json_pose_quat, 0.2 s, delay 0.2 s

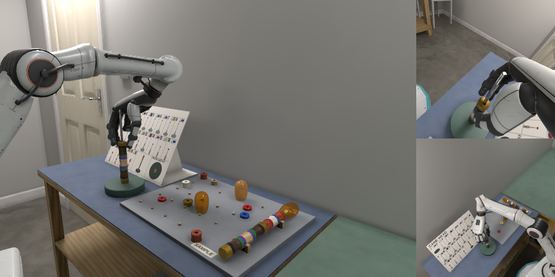R 521 283 179, -25 -12 -96, -41 91 -1, 40, tips 21 36 177, 34 97 178, 9 97 178, -14 57 94, -30 55 85. Base. Camera 220 -689 429, 54 80 -24, 83 -56 0
{"arm": {"position": [0.521, 0.283, 0.179], "rotation": [0.134, 0.209, -0.968, 0.032], "gripper": 0.040, "thumb": [0.021, 0.036, 0.177], "index": [0.034, 0.097, 0.178], "middle": [0.009, 0.097, 0.178], "ring": [-0.014, 0.057, 0.094], "little": [-0.030, 0.055, 0.085]}, "base": [0.000, 0.000, 0.000]}

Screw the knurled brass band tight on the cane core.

{"arm": {"position": [0.522, 0.282, 0.180], "rotation": [0.135, 0.205, -0.969, 0.032], "gripper": 0.027, "thumb": [0.021, 0.043, 0.177], "index": [0.034, 0.090, 0.178], "middle": [0.009, 0.090, 0.178]}}
